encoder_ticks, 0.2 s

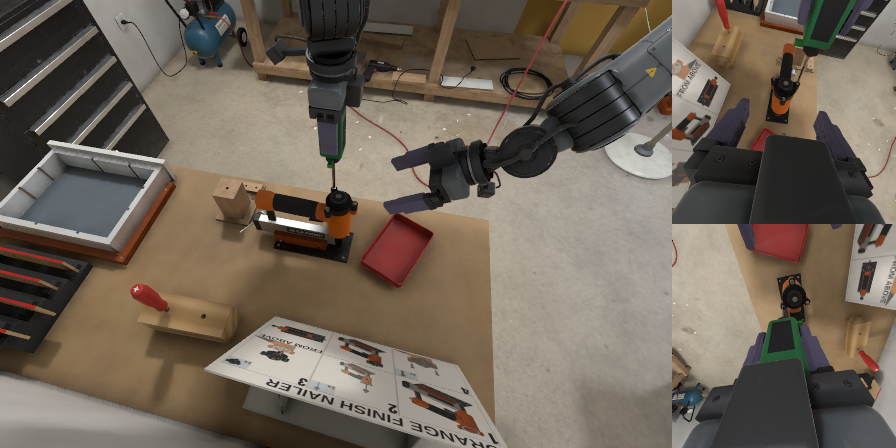R joints 105 0 -109 116 -67 6 115, 307 36 1157, 0 -1 -100, 100 0 0, 46. L joints 62 73 -99 120 -27 20 39, 339 161 1094, 0 -82 -57, -100 0 0, 94. Torso joints 628. Base. Camera 717 141 1544, -51 -13 -85, -22 98 -2
3246,2053,811,3372,1285,2118,3352,46,2757,2884,924,3410,1741,2272,2497,94,628,0,0,2048

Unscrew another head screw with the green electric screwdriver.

3238,2053,802,3374,1292,2101,3353,36,2758,2886,924,3413,1740,2272,2498,94,627,0,0,2048
